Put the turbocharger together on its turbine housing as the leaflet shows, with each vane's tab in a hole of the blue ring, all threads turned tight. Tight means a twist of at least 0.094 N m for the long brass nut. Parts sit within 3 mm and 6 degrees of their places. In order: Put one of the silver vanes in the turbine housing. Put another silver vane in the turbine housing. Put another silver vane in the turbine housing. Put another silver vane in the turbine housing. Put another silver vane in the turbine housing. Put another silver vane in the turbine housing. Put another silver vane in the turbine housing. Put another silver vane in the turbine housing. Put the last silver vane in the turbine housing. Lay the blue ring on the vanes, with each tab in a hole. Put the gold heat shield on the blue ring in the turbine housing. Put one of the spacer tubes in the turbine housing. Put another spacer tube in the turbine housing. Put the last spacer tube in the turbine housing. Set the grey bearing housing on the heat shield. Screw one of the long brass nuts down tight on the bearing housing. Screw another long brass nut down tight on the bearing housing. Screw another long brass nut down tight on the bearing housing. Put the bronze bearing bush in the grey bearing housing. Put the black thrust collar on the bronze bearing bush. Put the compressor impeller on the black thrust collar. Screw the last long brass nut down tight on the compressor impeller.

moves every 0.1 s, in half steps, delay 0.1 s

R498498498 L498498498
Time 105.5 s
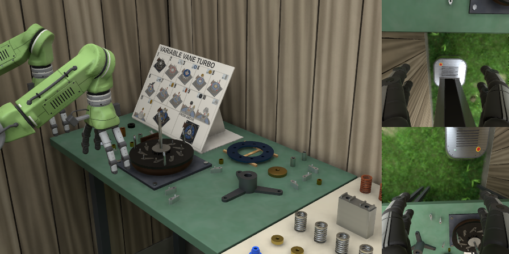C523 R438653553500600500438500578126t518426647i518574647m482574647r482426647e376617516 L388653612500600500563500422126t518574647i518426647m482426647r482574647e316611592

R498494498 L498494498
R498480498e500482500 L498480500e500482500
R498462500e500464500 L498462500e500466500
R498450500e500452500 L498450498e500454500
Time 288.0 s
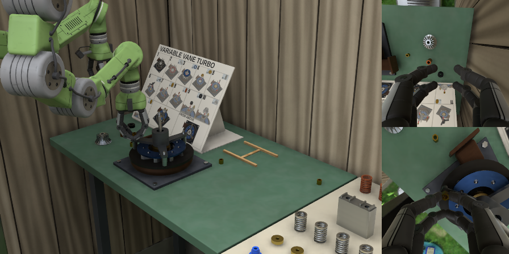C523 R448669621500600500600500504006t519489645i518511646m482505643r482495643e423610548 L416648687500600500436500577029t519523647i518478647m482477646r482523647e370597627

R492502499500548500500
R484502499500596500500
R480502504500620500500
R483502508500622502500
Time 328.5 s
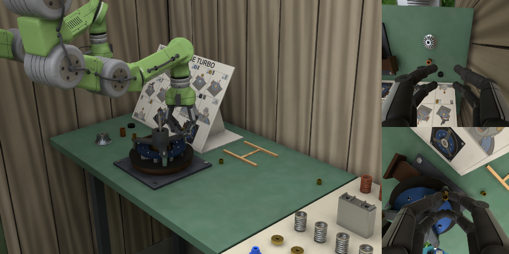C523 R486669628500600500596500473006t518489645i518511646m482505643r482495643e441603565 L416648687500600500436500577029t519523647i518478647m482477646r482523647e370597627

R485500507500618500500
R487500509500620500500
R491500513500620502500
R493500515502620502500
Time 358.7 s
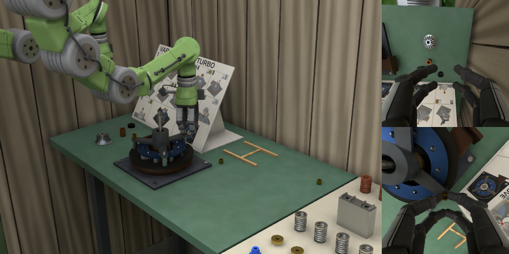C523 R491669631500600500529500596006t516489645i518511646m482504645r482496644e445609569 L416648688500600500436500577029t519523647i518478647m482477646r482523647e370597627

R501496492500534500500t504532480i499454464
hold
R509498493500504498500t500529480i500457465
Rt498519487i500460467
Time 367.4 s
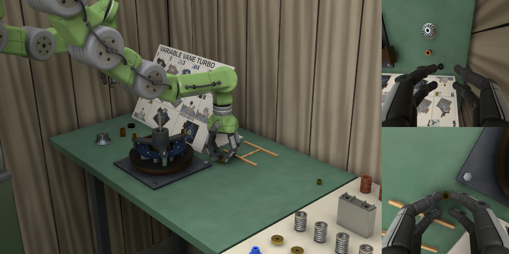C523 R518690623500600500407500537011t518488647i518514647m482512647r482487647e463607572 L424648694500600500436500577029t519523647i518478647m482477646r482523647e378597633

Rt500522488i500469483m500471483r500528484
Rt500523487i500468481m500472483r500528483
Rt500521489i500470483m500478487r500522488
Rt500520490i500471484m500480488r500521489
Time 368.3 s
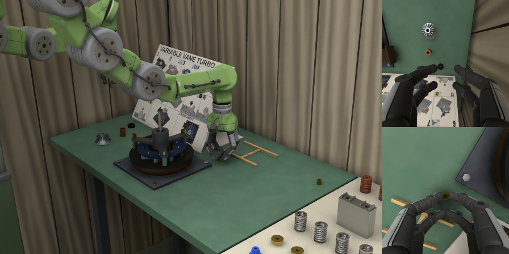C523 R517686623500600500405500532007t518490646i518512646m482505643r482494643e461608571 L424648694500600500436500577029t519523647i518478647m482477646r482523647e378597633

R458456474500432500500t501517492i500475487
R447460466500416500500i500475488
R443462467500408500500t500516492i500476488m500484492r500515492
R441466467498406500500i500477489m500485493r500514493
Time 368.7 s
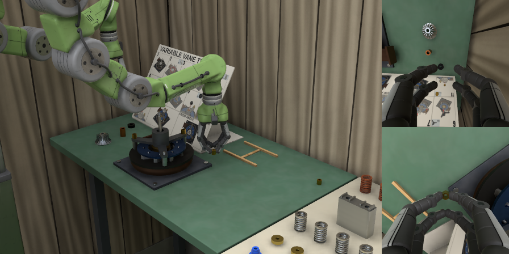C523 R507677617501600501403501477007t519489646i518512646m482505644r482494643e451614562 L424648694500600500436500577029t519523647i518478647m482477646r482523647e378597633

R441468467498406502500t500515493i500478490m500486493
R443470467498406502500
R443468467498406500500i500479490m500487493r500513494
R443468465498406500500t500514493
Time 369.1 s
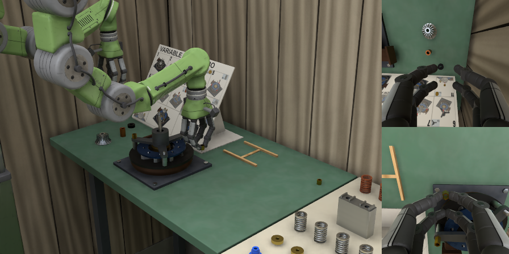C523 R495671611501600501437501422007t519489646i518513646m482505644r482494644e442616554 L424648694500600500436500577029t519523647i518478647m482477646r482523647e378597633

R443470465498406502500t500514494i500480491m500488494
R443472465498406502500r500512494
R443472467498406500500
R445478469498412500500
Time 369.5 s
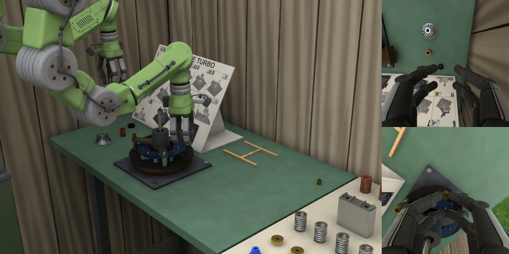C523 R484665604501600500499500400007t519489647i518513646m482505644r482494644e433615546 L424648694500600500436500577029t519523647i518478647m482477646r482523647e378597633

R451484470498420502500t499513494i501481492m500489495r500511495
R462498477498440502500i501482492m500490495
R477510486500462502500t500512494i501482492r500510495
R489510493500480502500i501483492
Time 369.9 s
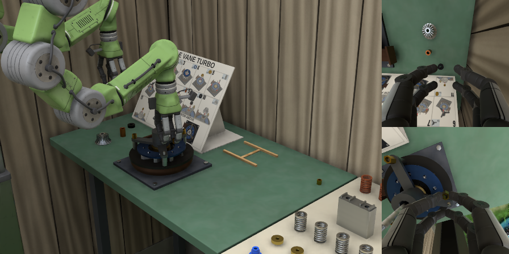C523 R476664599500600500542500409008t518489647i518513647m482505644r482494644e428613540 L424648694500600500436500577029t519523647i518478647m482477646r482523647e378597633

R496504496
Ri501482492
Rt500513494i501480491m500488494r500512494
R496500496
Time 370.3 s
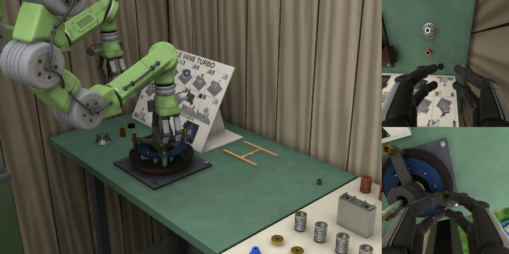C523 R476664599500600500545500411008t518489646i518513647m482505644r482494644e427613540 L424648694500600500436500577029t519523647i518478647m482477646r482523647e378597633

R485502487
R472506476
R468508473
R472510476
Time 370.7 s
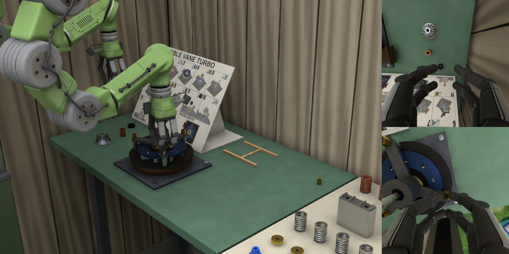C523 R471665596500600500545500411007t518489646i518513646m482505644r482494644e424614536 L424648694500600500436500577029t519523647i518478647m482477646r482523647e378597633

R483512485
R492514495
R498510498
R500506498
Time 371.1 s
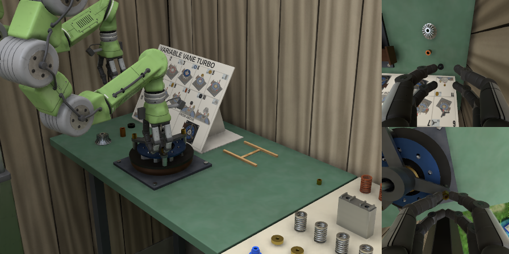C523 R469668594500600500545500411007t518489646i518513646m482505644r482494644e422615533 L424648694500600500436500577029t519523647i518478647m482477646r482523647e378597633

R500504498
R500504498
hold
Ri501480491
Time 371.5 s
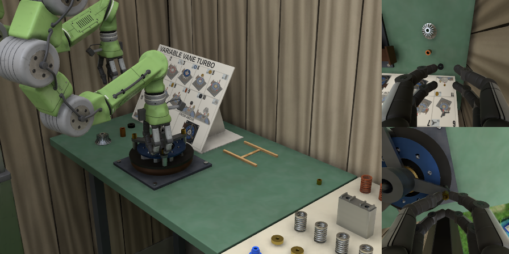C523 R469669594500600500545500411007t518489646i518512646m482505644r482494644e422615533 L424648694500600500436500577029t519523647i518478647m482477646r482523647e378597633

Rt500514494i501480491
Ri501480491
R498502498500508500500i501480491
R496502504500548500500i501481491
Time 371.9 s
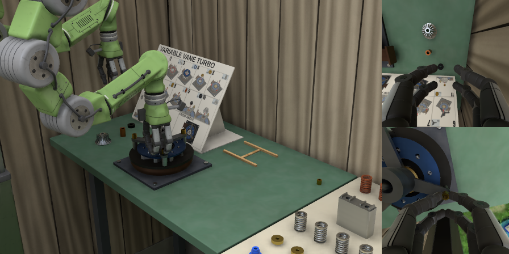C523 R469669594500600500543500410007t518489646i518512646m482505644r482494644e422615533 L424648694500600500436500577029t519523647i518478647m482477646r482523647e378597633

R497502512500594500500i501481491
R499502516500618500500t500513494i501481491
R503502516500624500500i501481491
R507502515500624502500i501481491
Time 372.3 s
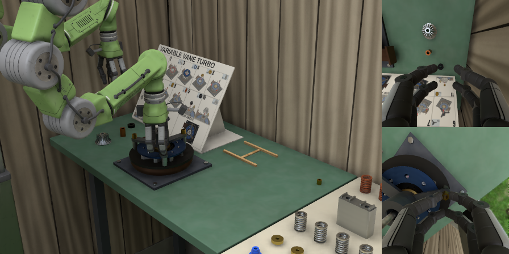C523 R469669597500600500471500404007t518489646i518512646m482505644r482494644e424617536 L424648694500600500436500577029t519523647i518478647m482477646r482523647e378597633

R511502513500624502500t500514494i501481491
R513502511500624500500i501480491
R515502507500624500500i501480491
R518502502500624500500i501480491
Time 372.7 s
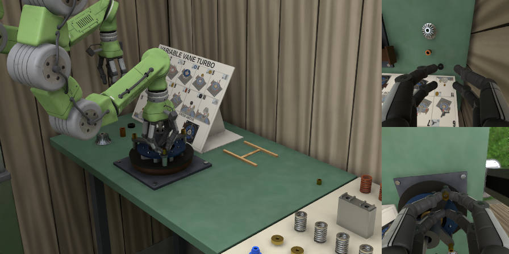C523 R471669600500600500408500461007t518489646i518512646m482505644r482494644e426620539 L424648694500600500436500577029t519523647i518478647m482477646r482523647e378597633

R518502498500624500500i501480491
R518502494500624500500i501480491
R517502490502624500500i501480491
R515502487502624500500i501481491
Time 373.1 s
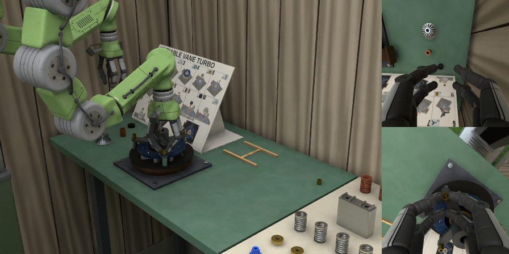C523 R475669600500600500411500546007t518489646i518513646m482505644r482494644e428622541 L424648694500600500436500577029t519523647i518478647m482477646r482523647e378597633

R513502485500624500500t500513494i501481491
R510502481500622500500i501481491m500489494
R506502479500622500500i501481491
R502502478500624500500i501481491
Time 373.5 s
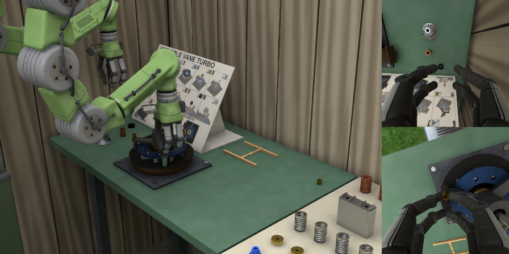C523 R477669597500600500478500598007t518489646i518513646m482505644r482494644e428623540 L424648694500600500436500577029t519523647i518478647m482477646r482523647e378597633

R498502478500624500500i501480491m500488494
R494502478500624500500t501514494i501479491m500487494r500513494
R490502481500624500500i501479490m500487493
R487502483500624500500i501479490
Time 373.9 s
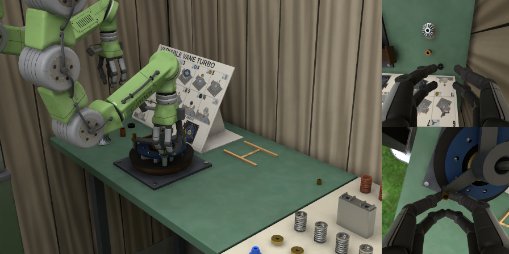C523 R476669593500600500561500579007t518489646i518513646m482505644r482494644e426625538 L424648694500600500436500577029t519523647i518478647m482477646r482523647e378597633

R485502487500616500500i501480491
R489502491500576500500
hold
Ri501480491m500488494r500512494
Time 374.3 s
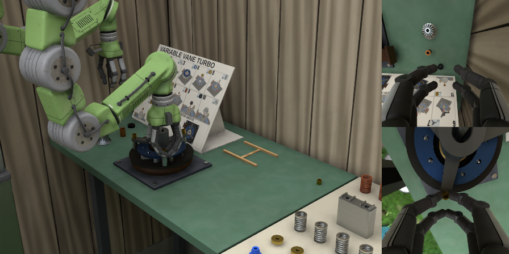C523 R474669591500600500593500536007t519489646i518513646m482505644r482494644e424626536 L424648694500600500436500577029t519523647i518478647m482477646r482523647e378597633

Rt499513494i501481491
Rt500510496i501485494m500491496r500509496
R500502498498498500500t500503499i500495499m500497499r500503499
R502502498498488500500t500499500i500501500m500501500r500499500
R506502501500448500500t500499500i500501500r500499500
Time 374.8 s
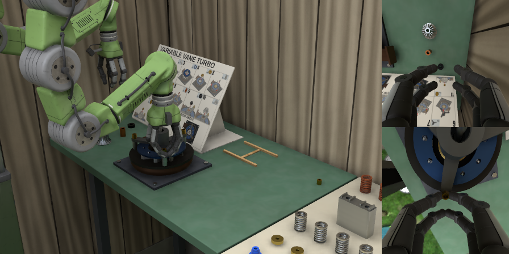C523 R475669592500600500592500539010t518488647i518513647m482506644r482493644e425626536 L424648694500600500436500577029t519523647i518478647m482477646r482523647e378597633

R510502505500406500500t500499500i500502500m500501500r500498500
R511500511500382498500t500498500i500502500m500502500r500498500
R509498515500378498500t500495499i500504499m500506500r500495500
R505498516500378500500t500495499i500504499m500508501r500493501
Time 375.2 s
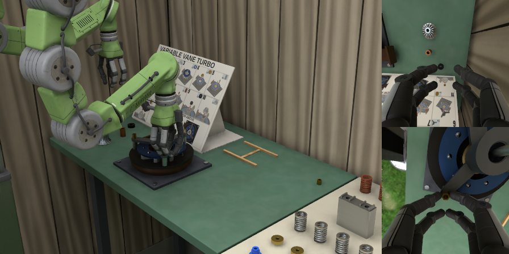C523 R477669594500600500541500591016t519485647i518517647m482509644r482490644e426625538 L424648694500600500436500577029t519523647i518478647m482477646r482523647e378597633

R502498518500378500500t500497500i500503500m500508502r500493502
R497498516500378500500i500500501
R493498517500378500500m500503501r500497501
R489498515500378500500m500502501
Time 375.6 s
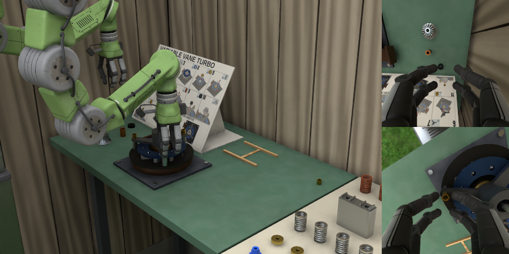C523 R477669598500600500456500590021t519482647i518519647m482516646r482484646e428623540 L424648694500600500436500577029t519523647i518478647m482477646r482523647e378597633

R487498511500378500500i500499500
R485498507500378500500
R482498506500376500500
R480500502500376500500
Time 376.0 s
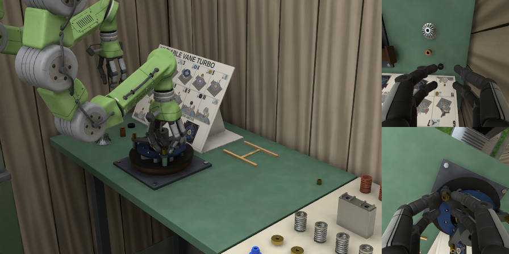C523 R474669600500600500403500523020t519482647i518518647m482517647r482483646e428621540 L424648694500600500436500577029t519523647i518478647m482477646r482523647e378597633

R480498498502378500500
R481498494500378500500
R483498491500378500500
R485500487500378500500
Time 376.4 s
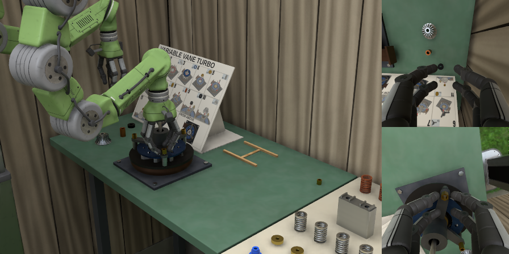C523 R470669599500600500420500440020t519482647i518518647m482517647r482483646e426619538 L424648694500600500436500577029t519523647i518478647m482477646r482523647e378597633

R488500483500378500500
R492498483500378500500
R494498480500378500500
R498500480500378500500
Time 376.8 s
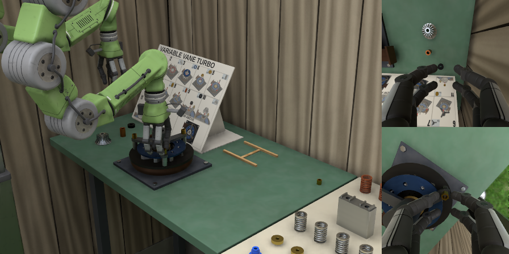C523 R469669596500600500495500400020t519482647i518518647m482517647r482483646e423617535 L424648694500600500436500577029t519523647i518478647m482477646r482523647e378597633

R502498480500378500500
R509498483500378500500
R509498485500386500500
R505500490500428500500
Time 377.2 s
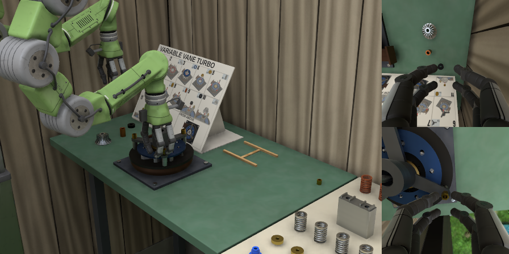C523 R470669593500600500572500430020t519482647i518518647m482517647r482483646e422614533 L424648694500600500436500577029t519523647i518478647m482477646r482523647e378597633

R502500496500472500500
R500500498
hold
Rt500503500i500496500m500496500r500502501
Rt500505500i500494500m500494500r500504501
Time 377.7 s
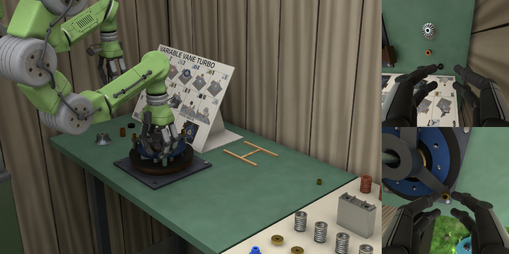C523 R470669592500600500580500440020t519482647i518518647m482517647r482483646e422614533 L424648694500600500436500577029t519523647i518478647m482477646r482523647e378597633

Rt500505500i500494500r500505500
R498500498500504500500t500505500i500495500m500495500r500506500
R498500498500506500500t500508497i500487495m500488495r500513495
R498500498500510500500t500518491i500474485m500475486r500525486
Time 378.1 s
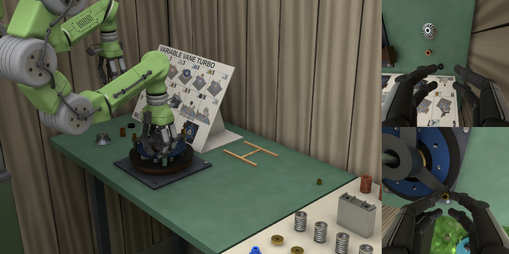C523 R470669592500600500579500438010t519487647i518513648m482511647r482488647e422614533 L424648694500600500436500577029t519523647i518478647m482477646r482523647e378597633

R496498500500520500500t500521488i500468481m500472483r500527483
R493498507500558500500t500518490i500474485m500480488r500519488
R491498511502596500500t500516492i500475487m500482490r500518491
R491498515502616498500t500516492r500518490
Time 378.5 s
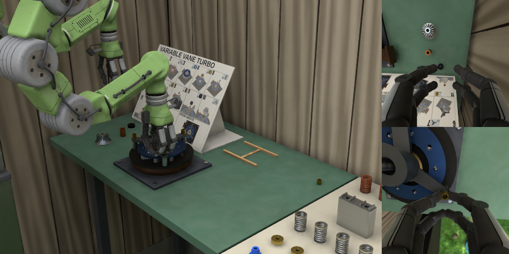C523 R469669593500600499558500418007t518489646i518512646m482505644r482495643e422615533 L424648694500600500436500577029t519523647i518478647m482477646r482523647e378597633

R495498516500620498500t500518491i500473485m500480488r500520489
R500498518500622500500r500520488
R504498518502622500500
R507496515502620500500
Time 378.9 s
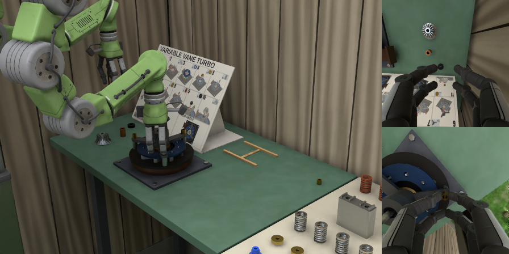C523 R469669597500600500476500403007t518489646i518511646m482505644r482495644e424618536 L424648694500600500436500577029t519523647i518478647m482477646r482523647e378597633

R509498513500620500500m500479488
R513498511500622500500
R515498507500622500500
R516498503500620500500
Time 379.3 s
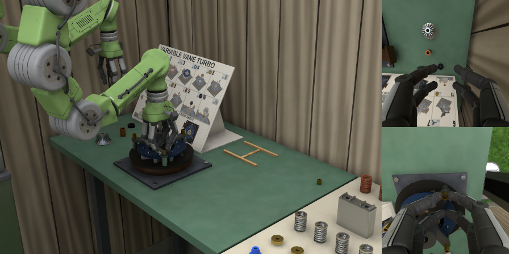C523 R471669600500600500411500455007t518489646i518511646m482505644r482495644e426620539 L424648694500600500436500577029t519523647i518478647m482477646r482523647e378597633

R518498498500620500500
R518498494500620498500
R515498493500622498500
R515498489500622500500
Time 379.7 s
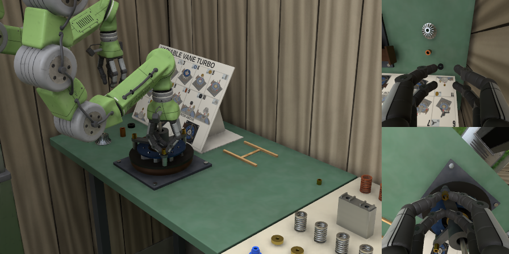C523 R475669600500600500408500539007t518488646i518511646m482505644r482495644e428622541 L424648694500600500436500577029t519523647i518478647m482477646r482523647e378597633

R513498485500620500500
R509498483500620500500
R504498480500620500500
R500498480500620500500
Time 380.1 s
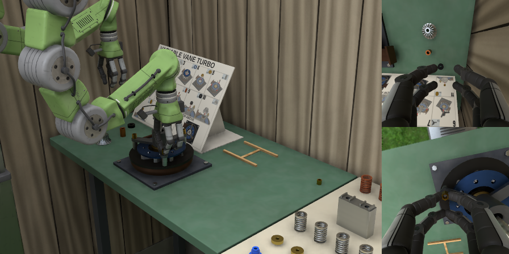C523 R477669597500600500470500595007t518489646i518511646m482505644r482495644e428624540 L424648694500600500436500577029t519523647i518478647m482477646r482523647e378597633

R496498480500620500500
R492498481500622500500
R490498481500622500500
R487498485500620500500
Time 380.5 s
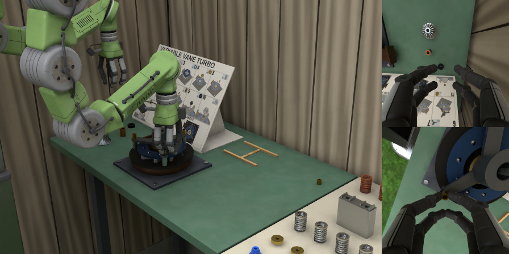C523 R477669593500600500553500585007t518489646i518511646m482505644r482495644e426625538 L424648694500600500436500577029t519523647i518478647m482477646r482523647e378597633

R485498487500612500500
R489498493500572500500
R496498496500528500500
hold
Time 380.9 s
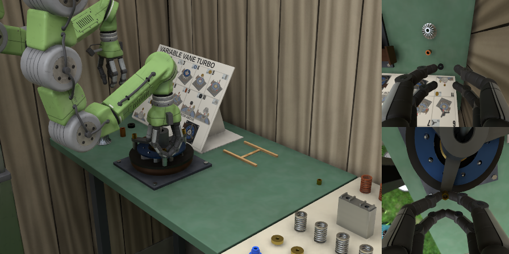C523 R475669592500600499593500536007t518488646i518511646m482505644r482495644e425626536 L424648694500600500436500577029t519523647i518478647m482477646r482523647e378597633

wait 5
R500496498
hold
hold
R500498498502498500500t500514493i499479489m500484491r500516491
R502498500502488500500t500505498i500492497m500494497r500506497
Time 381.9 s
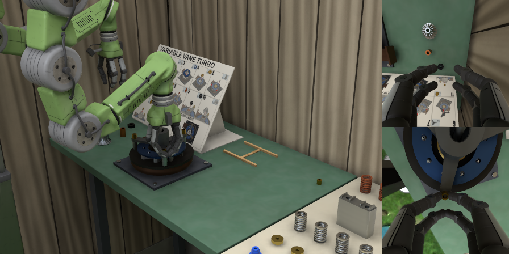C523 R475669592500600500593500536007t518488646i518511646m482505644r482495644e425626536 L424648694500600500436500577029t519523647i518478647m482477646r482523647e378597633

R506496503500448500500t500499500i500501500m500501500r500499500
R511496507500406500500t500499500m500501500r500499500
R511498511500382500500t500499500i500502500m500501500r500499500
R509500513500378500500t500499500i500502500m500502500r500498500
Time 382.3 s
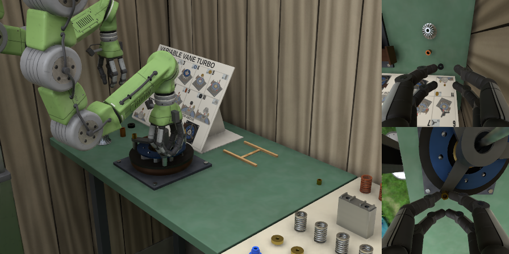C523 R477669593500600500560500580013t518485647i518514647m482507644r482492644e426625538 L424648694500600500436500577029t519523647i518478647m482477646r482523647e378597633

R505500516500376500500t500497500i500503500m500503500r500497500
R501500516500378500500t500497499
R497500516500378500500t500498499m500504500r500496500
R493498515500376500500i500502500m500506502r500495502
